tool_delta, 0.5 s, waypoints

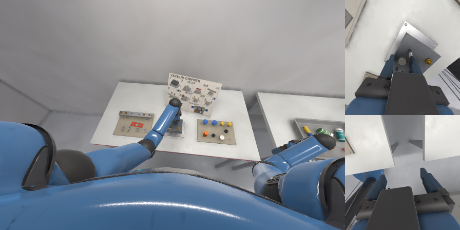R 689 744 169, 0 100 0, 99 0 -10, 94. L 17 806 428, 0 100 0, 25 0 -97, 43. Base. Head 6 59. Camera 894, 0 86 51, 100 0 0

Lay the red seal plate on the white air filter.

R500500500 L499500488500500500515 B500500500
